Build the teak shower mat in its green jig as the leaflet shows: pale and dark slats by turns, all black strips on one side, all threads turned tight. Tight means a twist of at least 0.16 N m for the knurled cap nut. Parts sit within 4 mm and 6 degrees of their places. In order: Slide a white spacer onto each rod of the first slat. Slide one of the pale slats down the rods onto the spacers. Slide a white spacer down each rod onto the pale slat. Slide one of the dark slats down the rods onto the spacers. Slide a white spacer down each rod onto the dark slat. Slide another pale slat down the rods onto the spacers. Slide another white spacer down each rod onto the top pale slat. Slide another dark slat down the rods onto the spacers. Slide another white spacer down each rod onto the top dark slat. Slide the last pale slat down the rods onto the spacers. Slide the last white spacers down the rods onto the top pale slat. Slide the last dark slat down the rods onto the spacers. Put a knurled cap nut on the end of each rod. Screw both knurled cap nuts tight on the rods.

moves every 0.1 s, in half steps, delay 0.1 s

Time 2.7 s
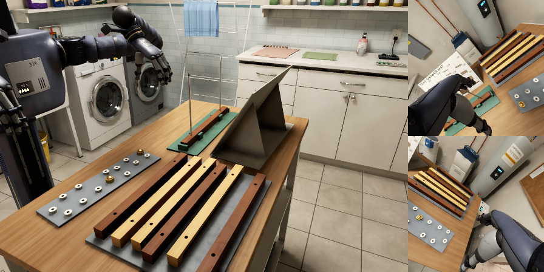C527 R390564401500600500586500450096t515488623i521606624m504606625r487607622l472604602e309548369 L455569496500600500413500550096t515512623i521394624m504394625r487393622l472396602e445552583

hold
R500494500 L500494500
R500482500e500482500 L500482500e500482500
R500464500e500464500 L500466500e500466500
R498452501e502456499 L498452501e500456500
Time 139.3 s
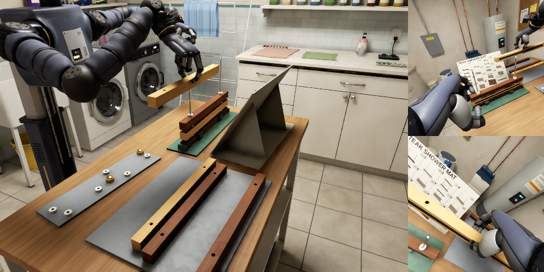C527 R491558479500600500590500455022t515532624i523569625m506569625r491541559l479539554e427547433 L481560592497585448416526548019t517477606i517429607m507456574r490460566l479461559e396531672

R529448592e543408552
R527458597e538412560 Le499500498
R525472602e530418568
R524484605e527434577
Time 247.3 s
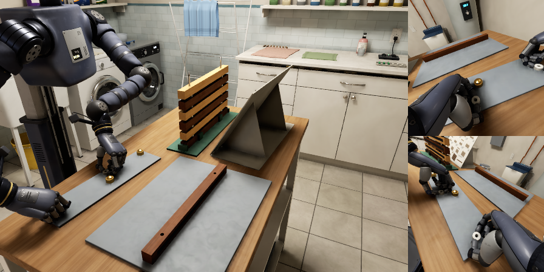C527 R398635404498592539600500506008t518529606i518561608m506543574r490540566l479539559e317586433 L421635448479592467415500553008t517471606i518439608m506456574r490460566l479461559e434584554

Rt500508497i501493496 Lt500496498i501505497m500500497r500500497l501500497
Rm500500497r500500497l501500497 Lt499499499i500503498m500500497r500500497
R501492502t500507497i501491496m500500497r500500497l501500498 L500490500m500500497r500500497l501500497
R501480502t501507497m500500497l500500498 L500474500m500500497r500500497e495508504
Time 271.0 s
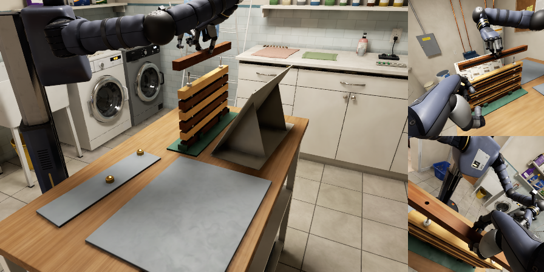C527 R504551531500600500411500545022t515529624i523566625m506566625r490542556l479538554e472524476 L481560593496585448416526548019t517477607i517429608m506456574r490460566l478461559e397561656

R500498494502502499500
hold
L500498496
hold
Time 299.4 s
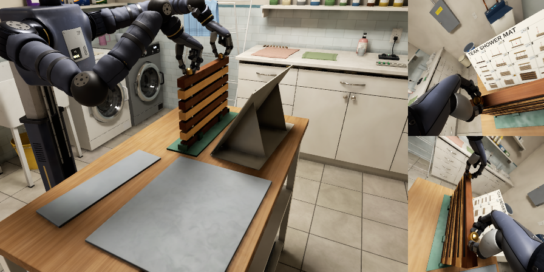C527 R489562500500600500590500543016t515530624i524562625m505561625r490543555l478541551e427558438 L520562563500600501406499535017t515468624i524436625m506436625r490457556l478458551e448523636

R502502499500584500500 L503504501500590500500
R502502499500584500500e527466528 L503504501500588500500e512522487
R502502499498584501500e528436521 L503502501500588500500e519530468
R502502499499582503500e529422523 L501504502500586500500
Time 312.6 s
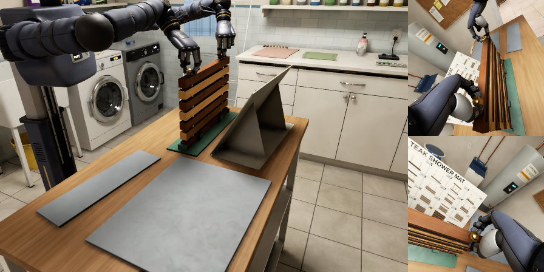C527 R489562500500600500578500438018t514530624i524564625m506563625r490543556l478542551e433523443 L521562562500600500494500600017t515469624i524438625m506436625r490458556l478458551e456532623

Rt504512496i499494498 Lt500489497r500499500
Rt502506498i500497499m500498499 Lt500495499i499502500m500503499
Rt500499500i500501500m500501500 Lt500501500i500499500m500499500r500501500
Rt499498500i500502500m500502500 Lt500502500i500498500m500498500r500501500
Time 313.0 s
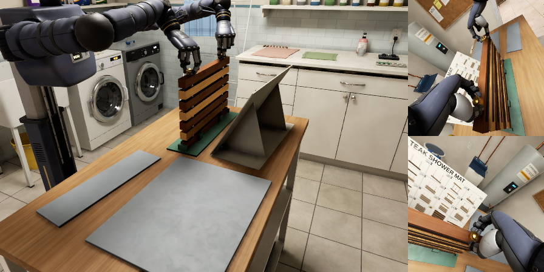C527 R489562500500600500578500438020t514529624i524564625m506564625r490543556l478542551e433523443 L520562562500600500494500600019t515471624i524438625m506436625r490457556l478458551e456532623

Rt500498500i500503500m500503500 Lt500502500i500497500m500497500
Rt500497500i500504500m500504500 Lt500503500i500496500m500496500
Rt501494500i500506500m500506500r500499502l500499501 Lt500506500i500493500m500494500r500501502l500501502
Rt501494500r500498506l501498505 Lt500507500i500494500r500501506l501503503
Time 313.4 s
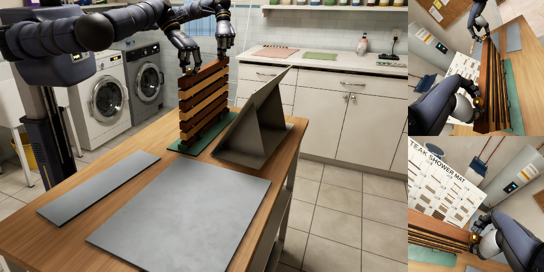C527 R489562500500600500578500438029t514525624i524569625m506569625r490543556l478541551e433523443 L520562562500600500494500600028t515475624i524433625m506431625r490459557l478459551e456532623

Rt501495500m500503500r500499504l500499504 Lt500504500i500495500l501502505
Rt501499500r501497504l500499503
Rr501498504l500500502 Lr500500502
R498498501500478500500e491494484 L500498500500476500500r500500502l500500502
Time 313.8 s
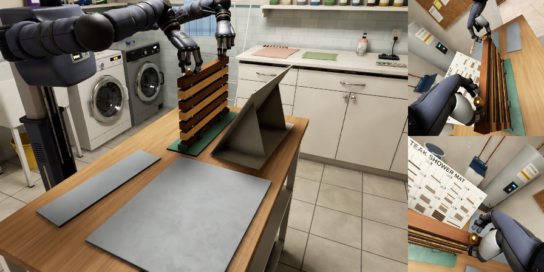C527 R489562500500600500578500438035t515521624i524572625m506571625r490540562l478540556e433523443 L520562562500600500494500600036t515479624i524428625m506428625r490459562l479461556e456532623

R498496501500446500500r500500502l501500502 L500496500500444500500t500499500r500500502
R497494499500424500500r500500502 L498494501500422500500r500500502l500500502
R497496499500414500500l500500502 L496496500499414498500r500500502e469478552
R499500498502412499500l500500502e462520444 L497498499499410498500l501500502
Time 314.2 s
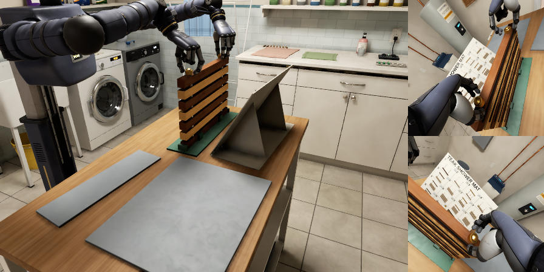C527 R489562500499600499599500485035t515521624i524572625m506571625r491539565l479540558e427525433 L520562563500600501444500583035t515478624i524428625m506428625r490459565l478461558e450529634

R499500498502412499500r499501501 L499500498500410500500
R501500497502412499500 L501500497500410500500e502486495
R502500499503410501500 L502500499498408501500
R502500499503408501500 L502500499498406501500
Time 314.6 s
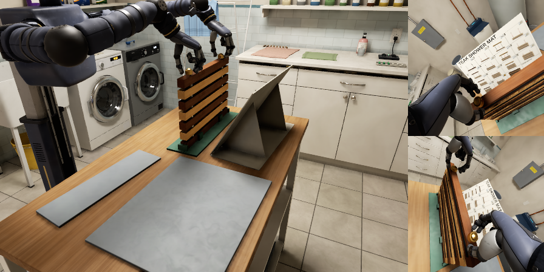C527 R489562500500600499586501551035t515522624i524572625m506571625r490540566l478540559e421530425 L520562562500600500404500528035t515478624i524428625m506428625r490459566l479461560e450525634

R502500499502406499500 L500500500500404500500
R500500500500406500500 L500500500503402501500
R500502500500408500500 L502502499501404502500e531480422
R500504500502414499500 L502504499500412500500
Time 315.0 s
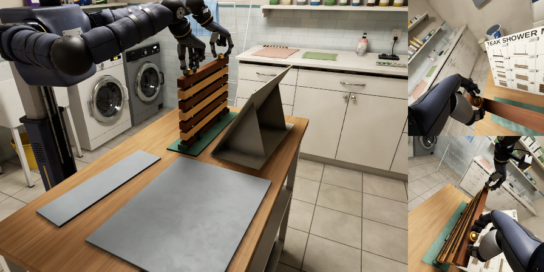C527 R489562500500600499532501595035t515522624i524572625m506571625r490540566l478540559e425535429 L521562562500600499410500457035t515478624i524428625m506428625r490459566l479461560e456521621

R500504500502434499500 L498502501503432501500
R501500502500468500500 L496502500501466502500
L497502499501492502500
L498500501
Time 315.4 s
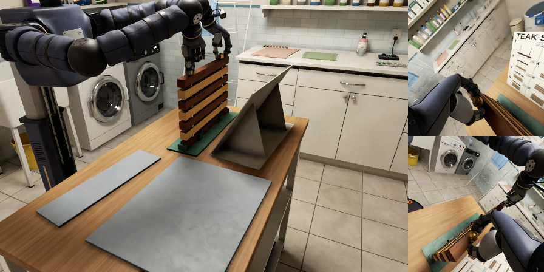C527 R489562500500600500503500600035t515522624i524572625m506571625r490540566l478540559e429537435 L521562562500600500427500431035t515478624i524428625m506428625r490459566l479461560e458521613

R497500499
hold
Rt500503500i500497500m500497500 Lt500497500i500502500m500503500
Rt500511500i500489500m500489500 Lt500489500i500510500m500511500
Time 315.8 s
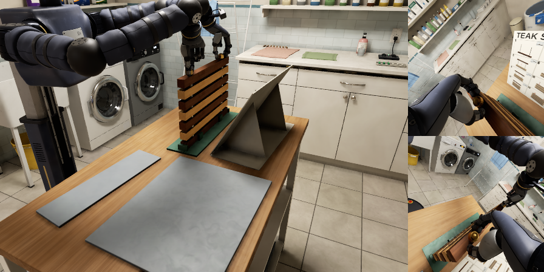C527 R489562499500600500503500600034t515522624i524571625m506571625r490540566l478540559e429537435 L521562562500600500427500432034t515477624i524429625m506429625r490459566l479461560e458521613

Rt500503500i500499500m500499500 Li500511500
Ri500499500m500499500 Lt500496499i499501500m500502499l500500499
Rt500503500i499500500m501500500 Lt501492497i499500499m500502498r500500498l500500498
R500500500t500503500i499500500m501500500 Lt501487495i499503498m500505497r500500497l500500497
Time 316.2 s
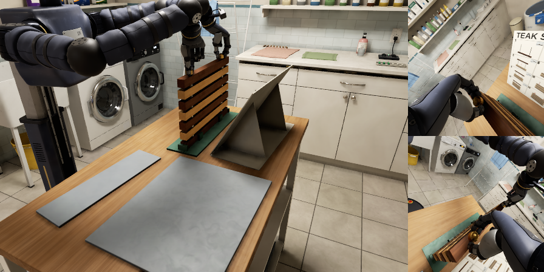C527 R489562500500600500503500600025t515527624i524567625m506567625r490540566l478540559e429537435 L520562562500600500427500432021t515471624i523435625m506435625r490459565l479461559e458521613

Rt500504500i500501500m500501500 Lt501487497r500500497l501500497
Rt499500500i500499500m500499500 Lt500493499i500502500m500504499r500500497
Rt500505499i500496499m499496499r500500499l501500499 Lr500500497l501499498
Rt501510497i500493499m500493498r500500497l501500497 Ll500499498
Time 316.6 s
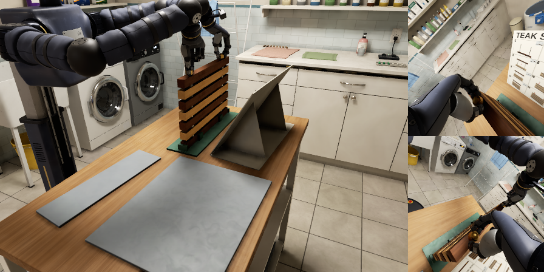C527 R489562500500600500503500600021t515530624i523566625m506566625r490540566l479540559e429537435 L520562562500600500427500432019t516470624i523436625m506435625r490459561l479461556e458521613

R500500500500504500500t501513496i499493498m500493497 L501500502500502500500t500491498i500503500m500505499r500500497l500500498
R500500500500530500500m500494498r500500497e484492476 L501500502500530500500l500500498
R500500500500560500500t501513496m499494498r500500497l500500498 L500500500500562500500
R498498501500582500500l500500498 L496500502500584500500t500489497i499503499m500505498r500499498l500499498e475508571
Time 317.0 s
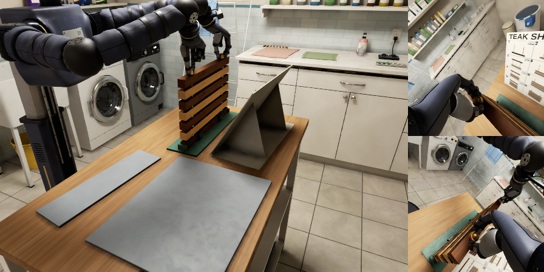C527 R489562499500600500526500597018t514531624i523564625m506565625r490540562l479540556e426536430 L521562562500600500413500450018t516470624i524436625m506436625r490460559l479460553e457521619

R499498503500592500500r500500497l500501498 L497500503498594501500t500487496i499504498m500507497r500499498
R501500502500594500500r500501497l501501498 L499500503498598501500i499505498
R501500502500594500500 L501500502500598500500t499487496r500499499l500499499e473516554
R501500502500592500500r500501497l500501498e505486507 L500500500500594500500
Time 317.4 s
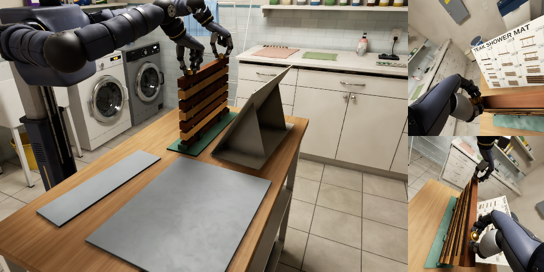C527 R489562500500600499583501556018t514531624i523564625m506564625r490541559l479541553e421530424 L520562562499600501402499521018t516469624i523436625m506436625r490458557l478459551e451524633

R502500499500590500500 L500500500497592499500r499499499
R502500499500590500500 L503500501498592501500
R503500501500590500500 L503500501498590501500
R502500499500588500500r500501499l500500499e539472558 L500500500498590501500
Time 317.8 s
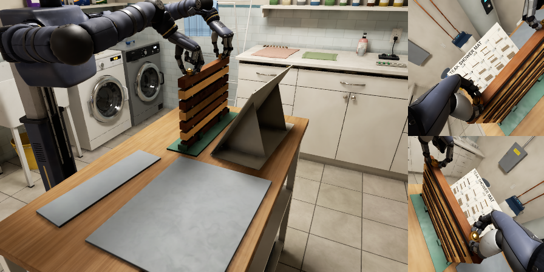C527 R489562500500600500600500492018t514531624i523564625m506565625r490541557l478542552e426527431 L520562562500600501438499578018t516469624i523436625m506436625r490458556l478459551e450530634

R500500500498586501500 L500500500498588501500
R500500500498582501500e535474564 L500500500500584500500
R500500500500558500500t502512497r500502499e522472547 L499500498499560498500
R499500498501526502500 L498500496500526500500
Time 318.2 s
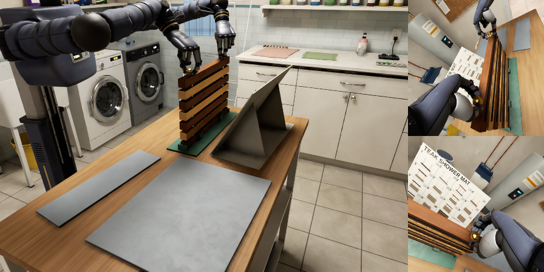C527 R489562500501600500580499440018t514531624i523564625m506564625r490542556l478542551e432521443 L521562563500600500491500600018t516469624i523437625m506436625r489458556l478459551e455532624

L497500497500506500500
hold
hold
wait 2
R498498496 L500500496
